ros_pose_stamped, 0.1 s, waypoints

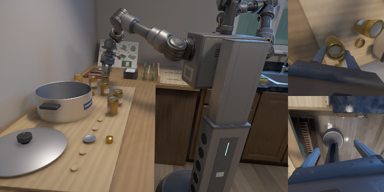R 352 -160 336, 0 0 -100, 0 -100 0, 110. L 477 614 121, -21 16 -97, -76 59 26, 59. Base. Camera -896 620 508, 91 -20 -37, -19 -98 7
right_pose: {position: {x: 0.3524, y: -0.1599, z: 0.3355}, orientation: {x: -1.000, y: 0.000, z: -0.001, w: 0.001}}
right_gripper: {position: 0.1100}
left_pose: {position: {x: 0.4766, y: 0.6136, z: 0.1206}, orientation: {x: 0.434, y: -0.891, z: -0.119, w: 0.057}}
left_gripper: {position: 0.0587}
base: {forward: 0.0000, left: 0.0000, turn_left: 0.000}

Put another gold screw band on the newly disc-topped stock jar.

right_pose: {position: {x: 0.3526, y: -0.1604, z: 0.3358}, orientation: {x: -1.000, y: 0.000, z: -0.001, w: 0.001}}
left_pose: {position: {x: 0.4738, y: 0.6158, z: 0.1198}, orientation: {x: 0.434, y: -0.892, z: -0.116, w: 0.057}}
left_gripper: {position: 0.0464}
base: {forward: 0.0007, left: 0.0000, turn_left: 0.000}
